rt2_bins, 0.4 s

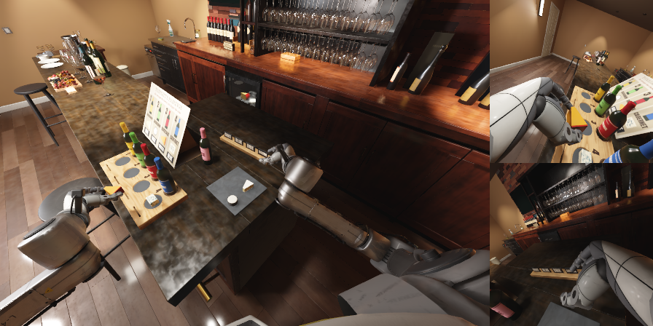R 604 -270 172, 68 46 -57, 57 -82 0, 30, tips 13 19 134, 16 83 135, 7 47 80, -11 43 71. L 600 271 170, 67 -46 -58, -57 -82 0, 29, tips 13 -18 134, 16 -79 135, 7 -47 76, -11 -45 67. Base. Head -18 44. Camera 131 -24 634, 68 -23 -69, -31 -95 0

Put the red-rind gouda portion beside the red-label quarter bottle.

0 128 128 128 128 128 128 181 128 128 128 128 128 128 128 128 128 128 128 128 128 128 128 128 128 128 220 128 128 128 128 128 128 128 128 128 128 128 128 142 218 95 128 128
